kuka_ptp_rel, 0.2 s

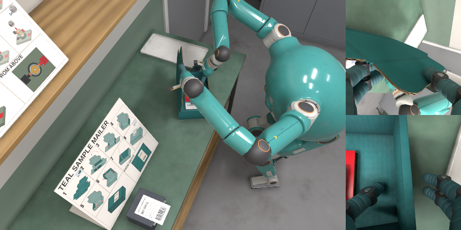R joints 143 63 -99 131 -104 84 5, 493 -134 27, 49 -18 -86, 1 -98 21, 57, tips 0 -37 145, 12 37 146, -12 37 146. L joints 134 75 -73 94 -45 60 -24, 559 52 238, 13 -78 -62, 25 -58 78, 61, tips 0 40 145, 12 -38 146, -12 -37 146. Torso joints 304. Base. Camera 575 908 1199, 3 -57 -82, -100 1 -4

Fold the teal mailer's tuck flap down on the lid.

R: PTP_REL {A1 -0.03, A2 -0.01, A3 -0.02, A4 -0.08, A5 -0.01, A6 -0.04, A7 -0.07}
R: GRIP(61.7)
R: SET_thumb({thumb_x 0.0, thumb_y -1.8, thumb_z 1.0})
L: PTP_REL {A1 -1.71, A2 2.25, A3 1.70, A4 5.47, A5 -4.28, A6 -3.24, A7 -7.44}
L: GRIP(59.9)
L: SET_thumb({thumb_x 0.0, thumb_y -1.0, thumb_z 0.4})
